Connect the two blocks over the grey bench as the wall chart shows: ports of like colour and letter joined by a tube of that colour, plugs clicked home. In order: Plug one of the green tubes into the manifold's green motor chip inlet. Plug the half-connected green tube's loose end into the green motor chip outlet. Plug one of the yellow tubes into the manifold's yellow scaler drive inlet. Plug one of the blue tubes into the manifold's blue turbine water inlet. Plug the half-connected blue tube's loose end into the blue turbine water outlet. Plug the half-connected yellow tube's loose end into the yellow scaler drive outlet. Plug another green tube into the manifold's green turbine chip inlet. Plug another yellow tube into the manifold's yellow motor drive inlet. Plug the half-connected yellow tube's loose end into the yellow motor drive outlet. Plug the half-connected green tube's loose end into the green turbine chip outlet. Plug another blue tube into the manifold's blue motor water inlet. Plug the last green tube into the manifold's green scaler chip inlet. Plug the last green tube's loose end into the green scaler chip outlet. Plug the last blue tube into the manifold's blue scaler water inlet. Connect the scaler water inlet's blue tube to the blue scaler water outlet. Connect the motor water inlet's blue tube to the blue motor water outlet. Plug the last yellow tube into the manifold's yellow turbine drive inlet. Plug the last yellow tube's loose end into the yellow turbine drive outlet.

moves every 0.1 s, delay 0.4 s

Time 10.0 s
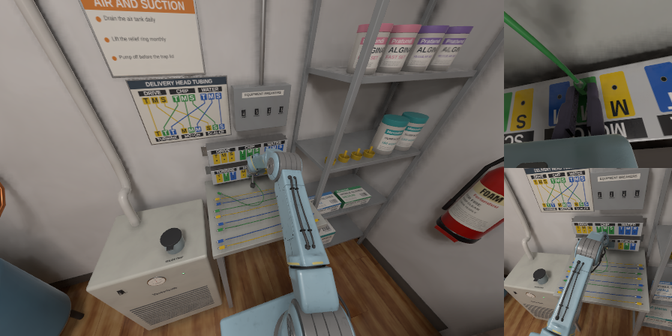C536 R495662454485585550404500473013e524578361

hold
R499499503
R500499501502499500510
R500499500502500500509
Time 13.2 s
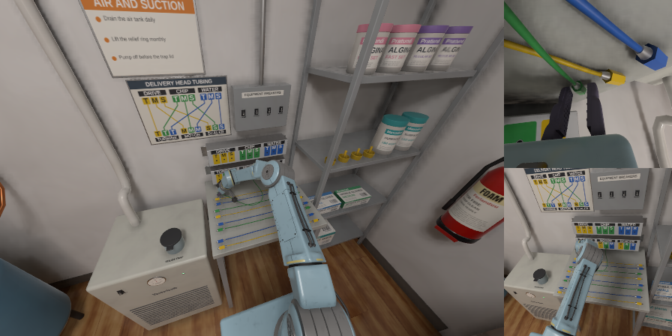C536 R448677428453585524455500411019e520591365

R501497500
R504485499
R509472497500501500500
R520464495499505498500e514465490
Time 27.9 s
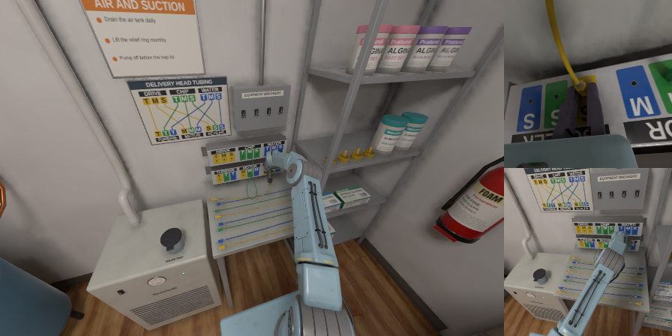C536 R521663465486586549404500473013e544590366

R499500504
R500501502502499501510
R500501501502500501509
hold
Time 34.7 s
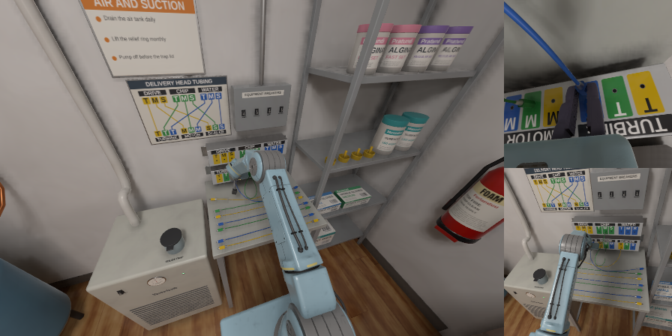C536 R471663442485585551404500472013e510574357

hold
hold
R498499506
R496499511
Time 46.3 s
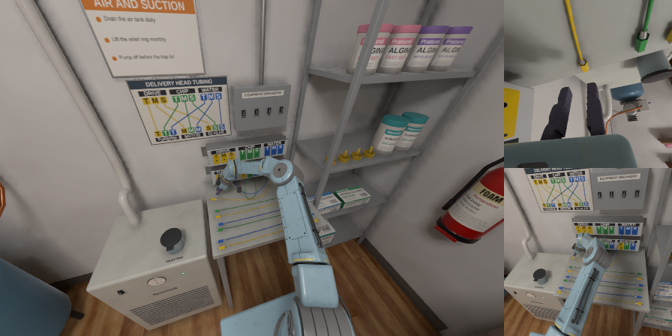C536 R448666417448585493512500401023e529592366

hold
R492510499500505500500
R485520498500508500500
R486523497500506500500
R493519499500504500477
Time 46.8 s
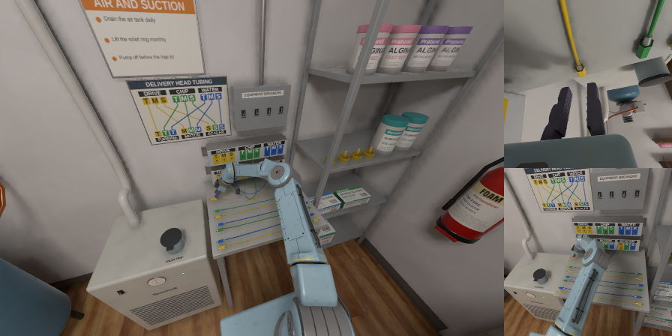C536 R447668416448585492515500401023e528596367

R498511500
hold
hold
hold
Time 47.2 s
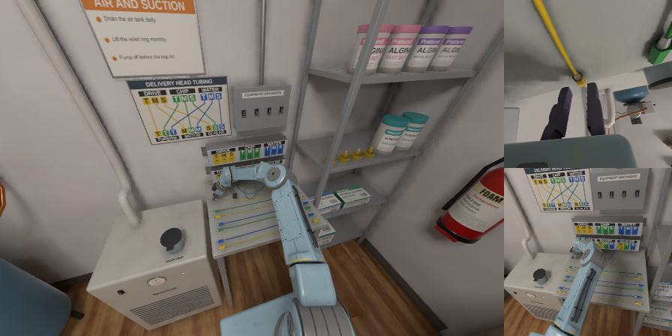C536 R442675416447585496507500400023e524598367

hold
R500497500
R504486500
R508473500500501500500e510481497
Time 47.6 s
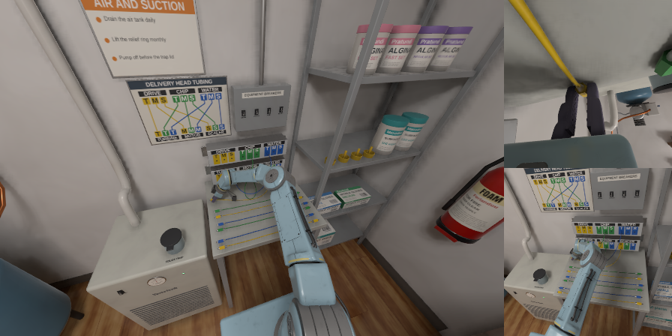C536 R442678416447585497505500400014e523600368

R514463500500506498500e513468493
R518459497500513495500e510453487
R522455495499520492500
R524454494498525491500
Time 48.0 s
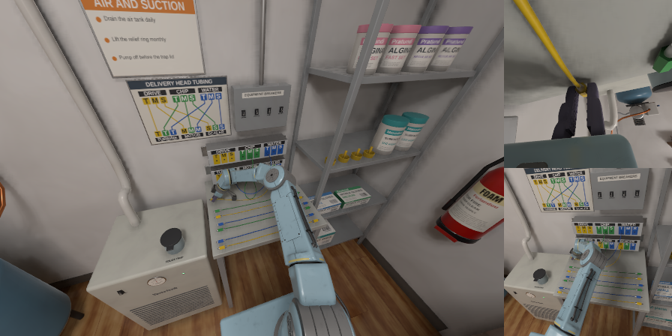C536 R442675415447585497506500400013e524598367

R524455496498528491500
R524458500498529492500
R523463507498529496500
R521469514499529499500
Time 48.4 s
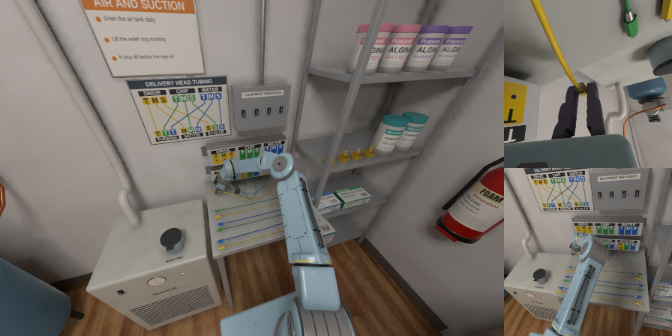C536 R450658414453588506487500401013e528579362

R519477523502529502500
R516482528505529504500
R516485530506529505500
R515485531507527504500
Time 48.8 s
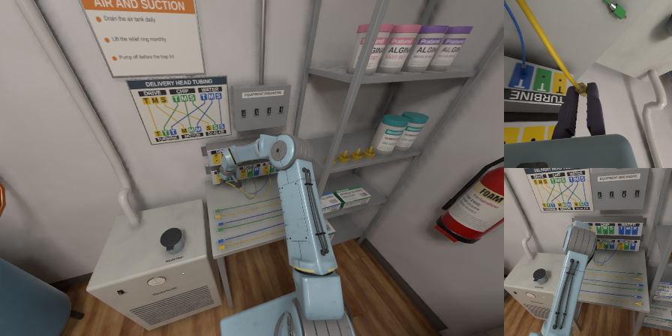C536 R460640415467592521447500415013e525557349

R512488531506524503500
R508491531505520502500
R501497529503511501500
R496502525502504500500
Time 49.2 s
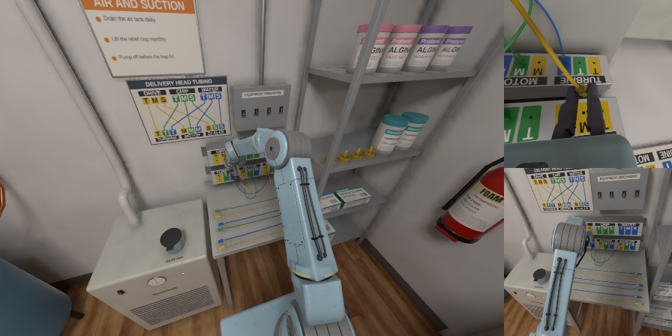C536 R468631425475589538416500446013e520551343

R497503515
hold
hold
hold
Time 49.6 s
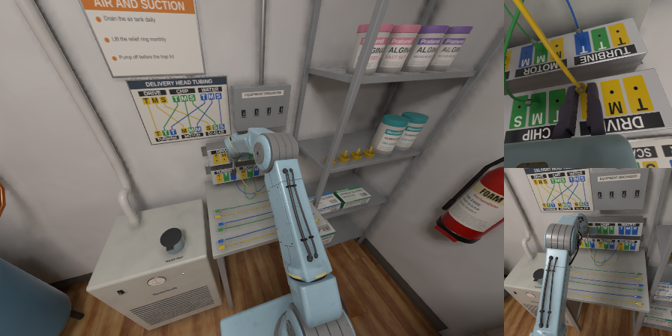C536 R471627439485585550404500471013e512554345

hold
hold
hold
hold
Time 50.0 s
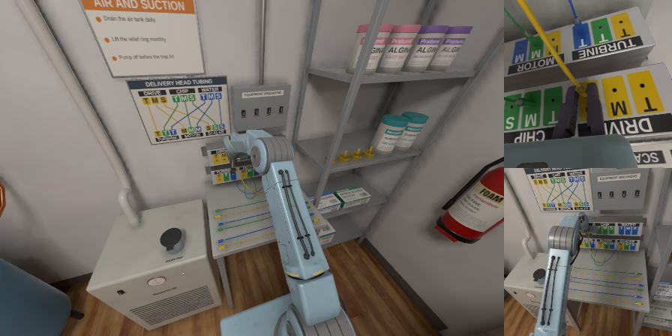C536 R471627442485585551404500472013e511557347

hold
R498501506
R496502511
R495502512
R496500510
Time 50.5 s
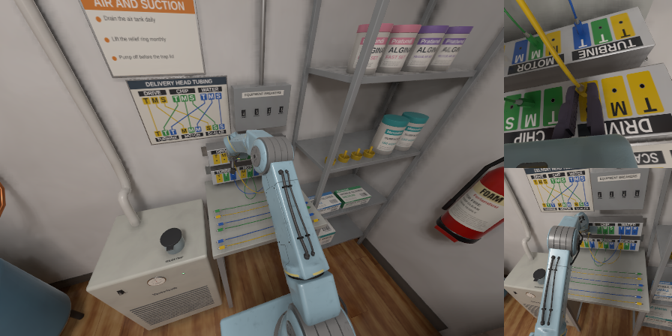C536 R471627442485585551404500472013e511557347

R496499512
R495500515
R496500513
hold
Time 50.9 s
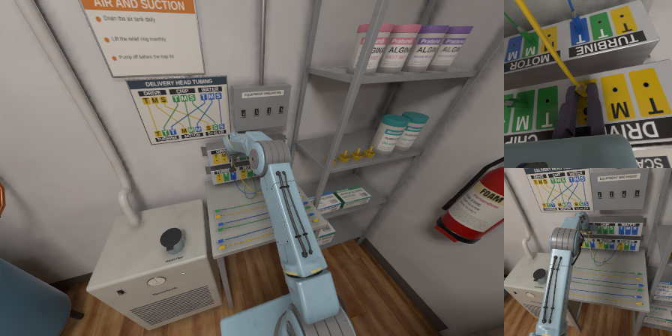C536 R469628446485585551404500472013e510561349

hold
R498500504
R499500501502499500510
R499500501502499500509
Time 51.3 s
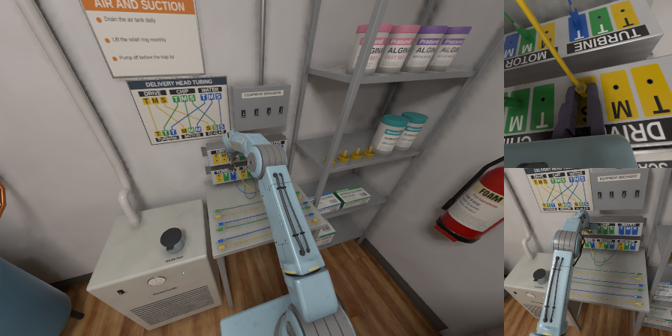C536 R468628449486586549404500473013e508566353

hold
hold
R501498498
R501487490499499500500
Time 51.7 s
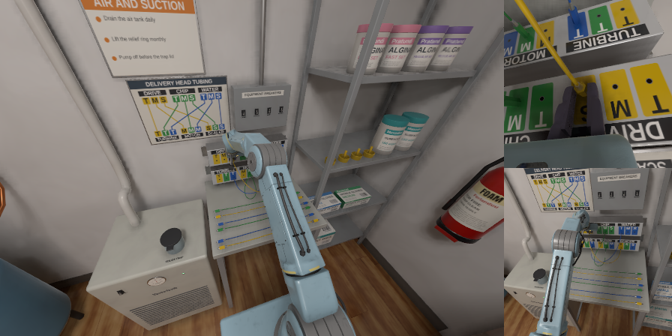C536 R468628449486585550404500472022e508565351

R501476478498497500500
R501473460495488498500
R501480446491477496500e530465479
R500489441490471495500e533471482
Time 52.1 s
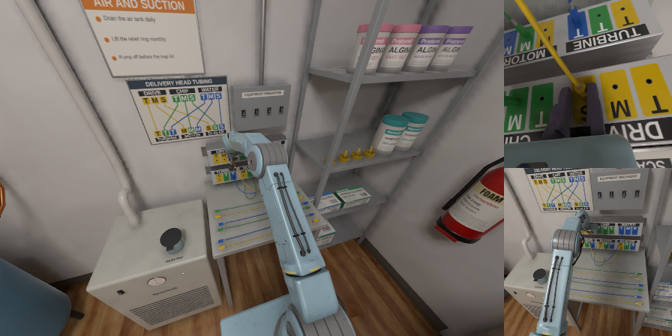C536 R468627448486585551404500472023e509564351

R498499442492468495500e529478484
R494516449496467497500e526490493
R492532459499467500500
R489547468501466503500
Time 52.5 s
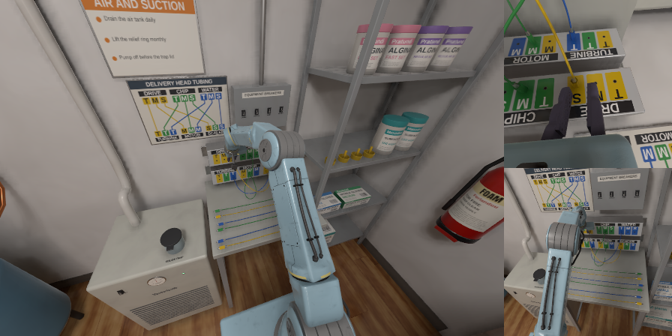C536 R469618430479590539413500451022e516551343

R487554474502467505500
R487558477501467507500
R486559477501467508500
R487557478501468508500
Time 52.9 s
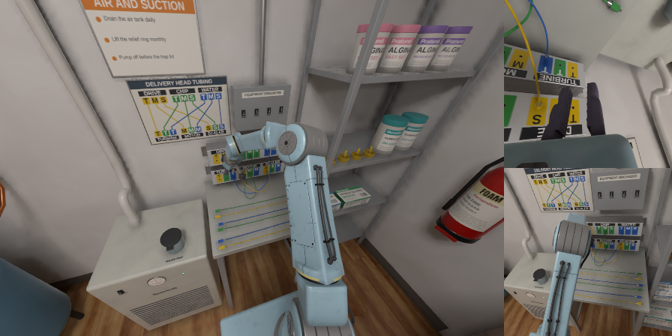C536 R466627410467592522446501416022e527546340

R487554480500469507500
R491543489500475505500
R495530498500482503500
R499515501500490501500
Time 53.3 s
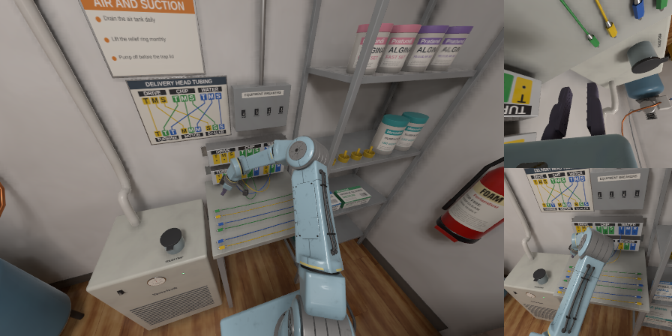C536 R459654398451587500499500400022e540568356

hold
hold
R500500500
R498502500
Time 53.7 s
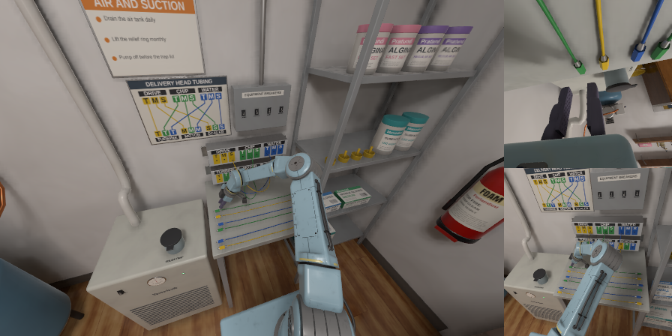C536 R456668395449585485528500404022e541585363

R492511498
R487520496
R488523497
R493518499500499500478
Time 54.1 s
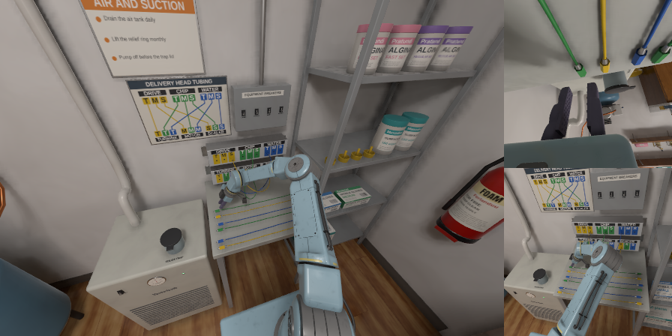C536 R456668396449585485528500404022e541585364

R497510500
R499503500500500500500
hold
hold
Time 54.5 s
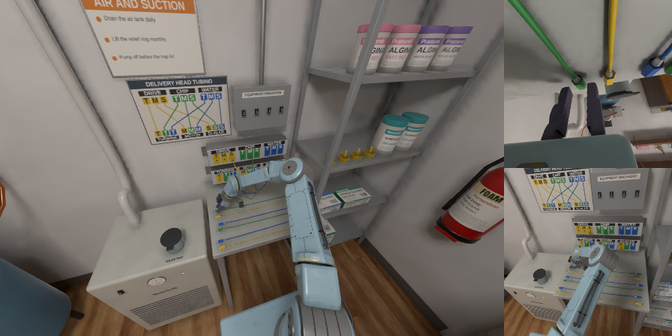C536 R452676395449585485528500404022e537589365

hold
R500498499
R500485500
R501471501500502499500
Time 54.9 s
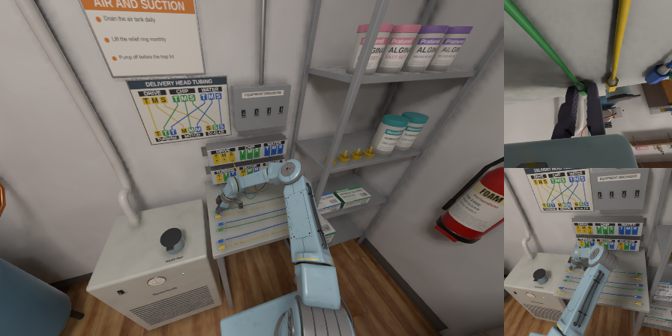C536 R451678395449585485529500404014e536591366

R505470502500511498500
R508478503500520496500
R511487504500526495500
R511491504500529494500
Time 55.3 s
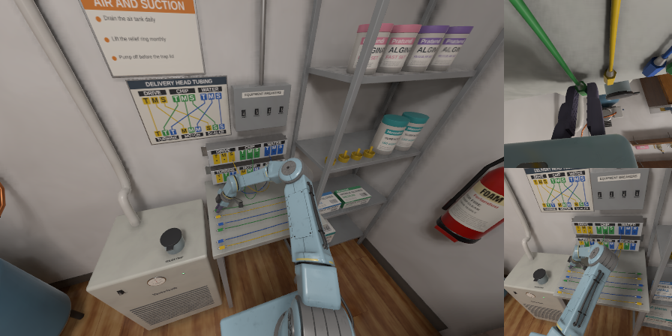C536 R452673395449585485528500404013e537590365

R512493504500530494500
R512493505499531494500
R513493505498531494500
R513493506497530494500
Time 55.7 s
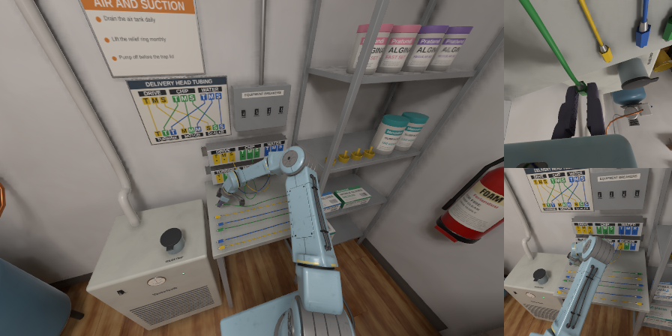C536 R455665396452588501497499400013e535574360

R512493506497530494500
R513493506496531494500
R513493506496531495500
R512494509496530496500
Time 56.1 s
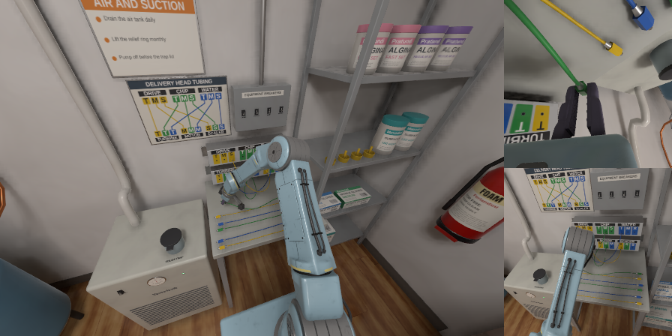C536 R461662398464591519452499412013e523559350

R508497520499529498500
R503500534503527501500
R494506548509517503500
R487509557514508504500
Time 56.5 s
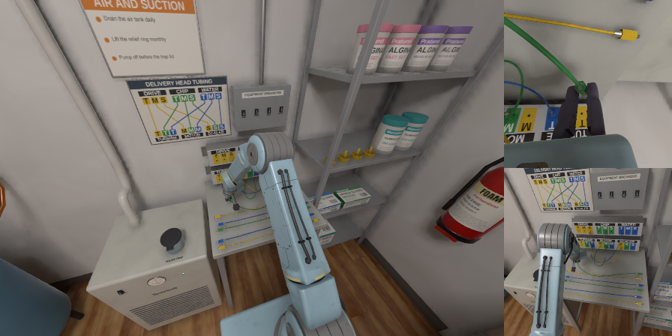C536 R467658401481595526418500442013e508552341

R484510555514502504500
R486508548511500504500
R489506538507500502500
R491506528
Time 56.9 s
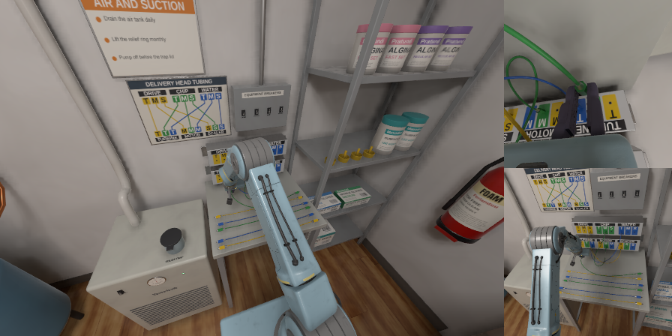C536 R466659418489592538404500471013e497557341

R495503515
hold
R500500500
hold
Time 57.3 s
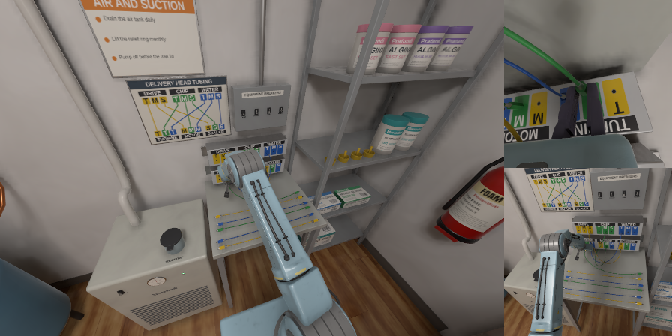C536 R461662438486585551404500473013e493573350

hold
hold
R498500507
R496500514
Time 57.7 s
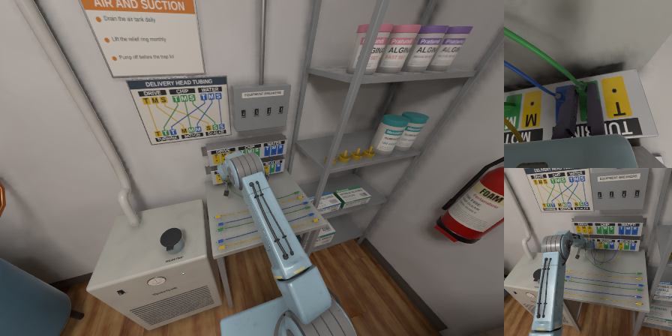C536 R460662439486585551404500473013e493574351

R496500514
R496500511
R496499512
R496500515
R496500512
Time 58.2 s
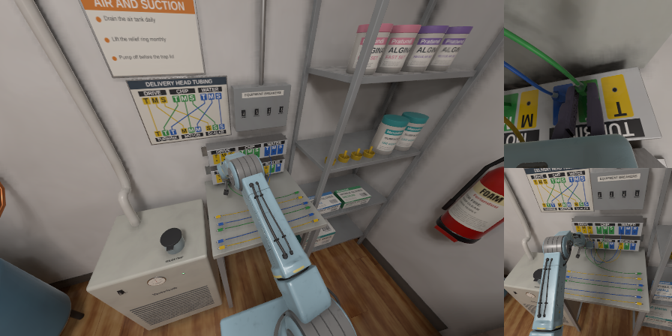C536 R459663443486585551404500473013e493578353

R498500508
hold
hold
R499500504
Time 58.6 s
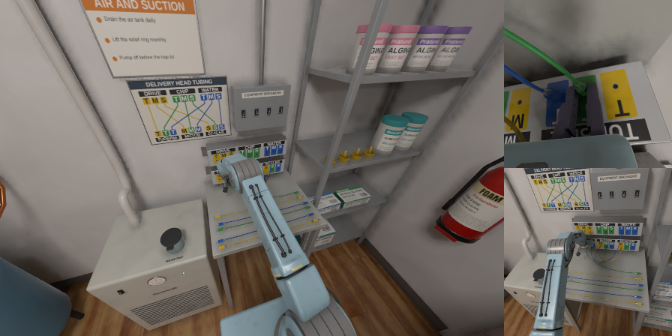C536 R458662447486586550404500473013e493582355

R500500502502499501510
R500500501502499501509
hold
R501500500
R501498499
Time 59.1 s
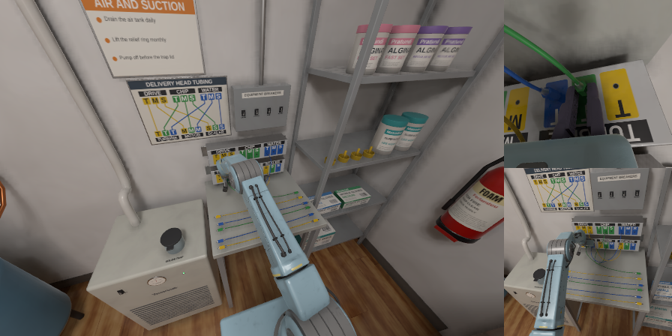C536 R458662447486586549404500473013e493582355

R502488490
R504478478499500499500
R508480460496500498500
R513491447492500498500
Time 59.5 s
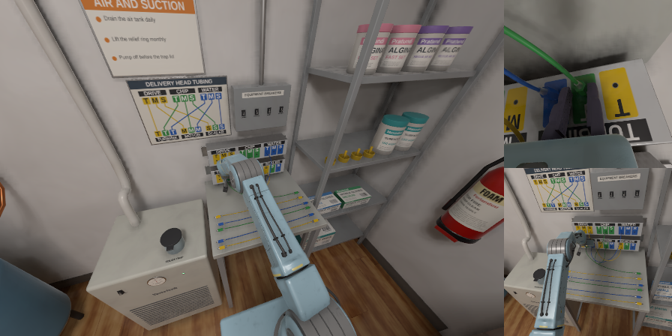C536 R458662447485585551404500472023e493581354

R518498439490500497500
R519499436489500497500
R519500434489500497500
R523501437490502497500e512469477
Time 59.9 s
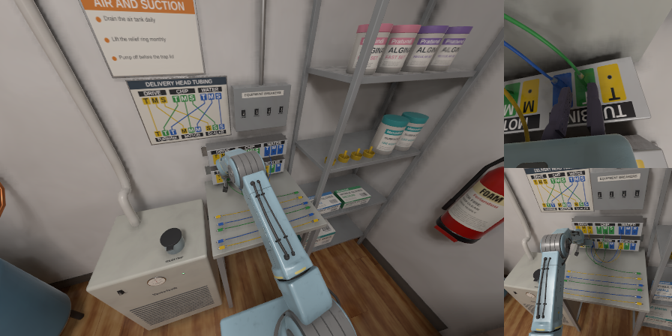C536 R461656434487587547404500472023e494565346

R535502448492509498500e512475480
R549504465495517499500
R559506487499524499500
R563507506503528499500
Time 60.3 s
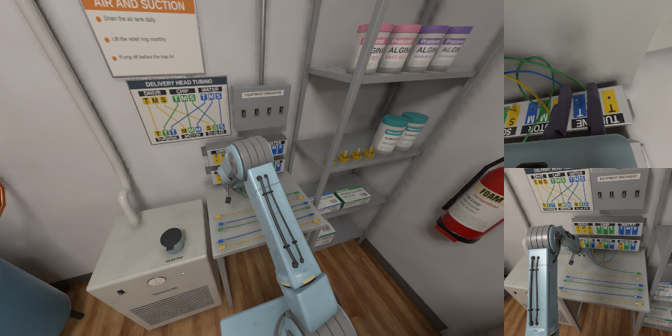C536 R469655407490593534404500473023e498549335

R565508516505531499500
R566508517505531499500
R566507517505531498500
R566506518505531497500
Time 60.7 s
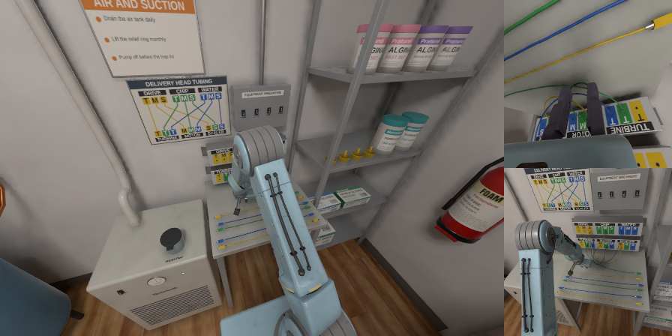C536 R490657395500595532400500501023e501545331

R565507518505531496500
R566507517505531495500
R566507517505531495500
R565507517504530495500
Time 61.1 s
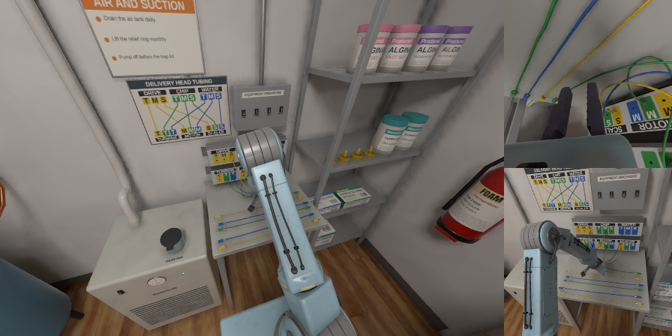C536 R515660401515593535409500541023e501548335

R562508520503530495500
R552509522502528495500
R529511526501521496500
R506511526501513498500
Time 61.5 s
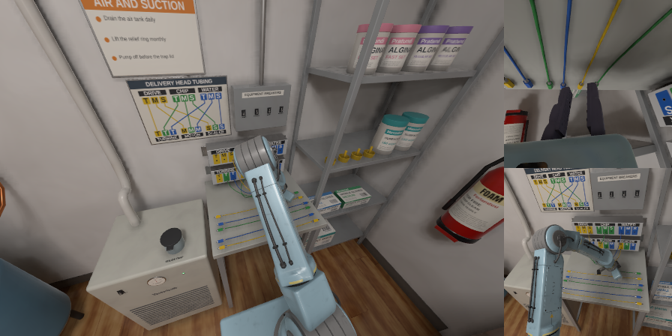C536 R544662408536589529436500577023e500559344

R496506517501506500500
R498502506500502500500
hold
hold
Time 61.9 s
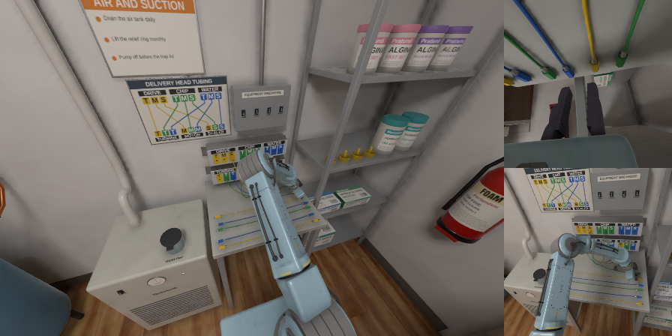C536 R565666418551585514472501596023e500577356

R506510502500497500500
R511519504500495500500
R511522503
R506516501500499500478
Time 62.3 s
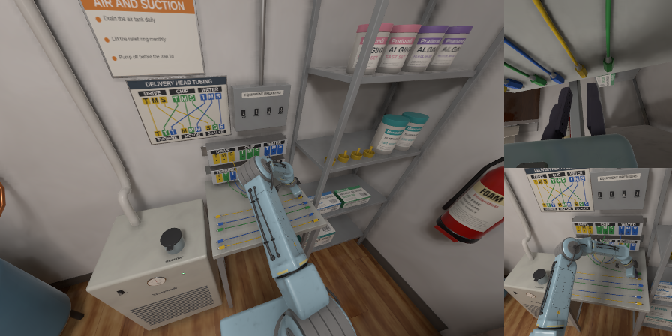C536 R564668422552585512477500597023e500583358

R502510500
hold
R500500500
hold
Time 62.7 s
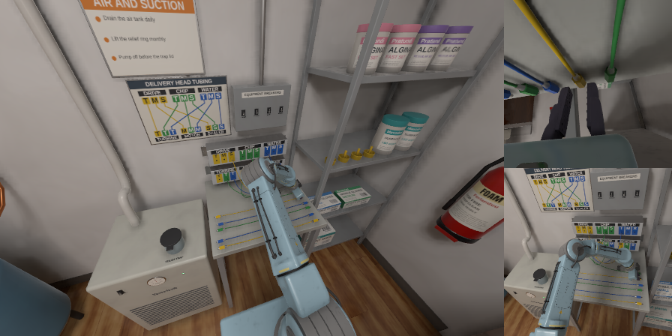C536 R568674423551585514473501596023e503586360

hold
R500497500
R500484500500499500500
R500471500500497501500
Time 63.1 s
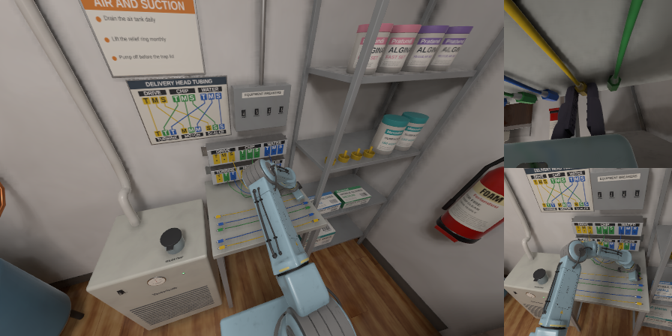C536 R568677423551585514473501596014e504588361

R498468500499488503500
R497472500498479506500
R497476499497474507500
R495479498496471507500
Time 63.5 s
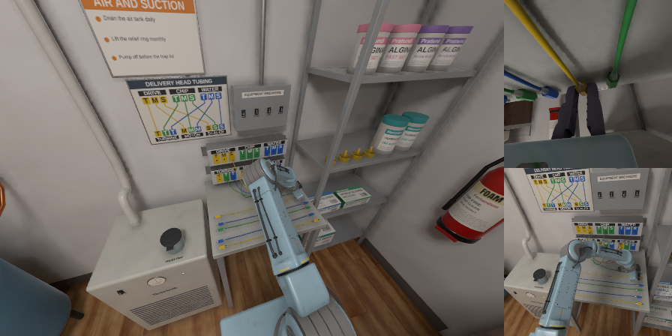C536 R568672423551585515472500596013e505583359

R487480495495469506500
R477480491495470506500
R461482486495471504500
R450486481495472503500
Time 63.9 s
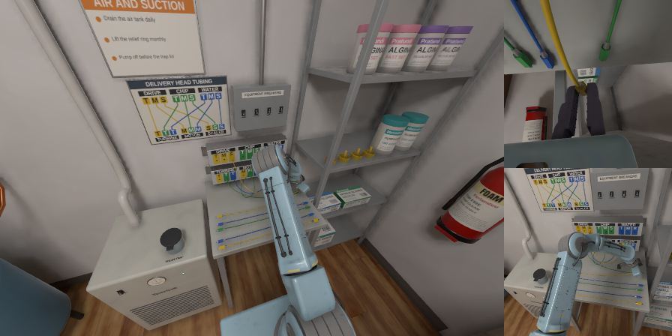C536 R567662423540588524448500585013e514568355

R442488478496473502500
R441488478497475502500
R440488478497475501500
R441489477496475501500
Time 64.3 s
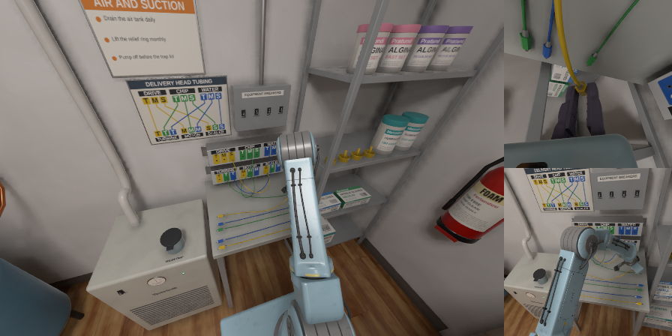C536 R557653419520593531416500554013e527553346

R440489477496475501500
R441491482498477500500
R443499497501479500500
R447507516504482501500
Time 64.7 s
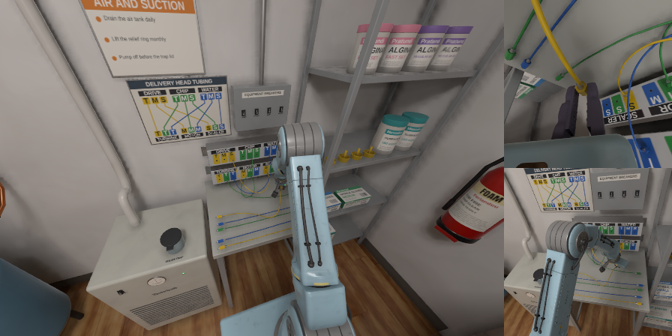C536 R532648410506595531402500517013e525543336

R460517536507489503500
R474523549510496503500
R482526557512499504500
R484526557512501504500
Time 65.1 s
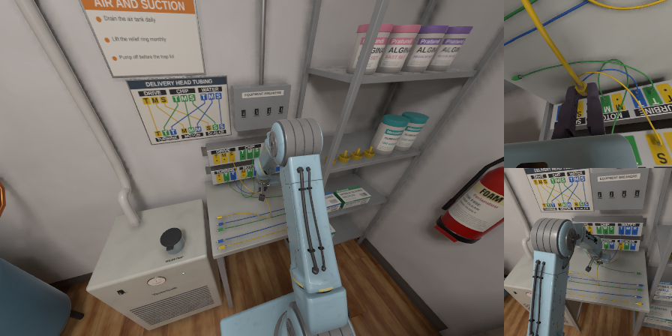C536 R504645405494595530402501479013e518542334

R487523552510501503500
R488519546508501502500
R490512538505501502500
R493507529
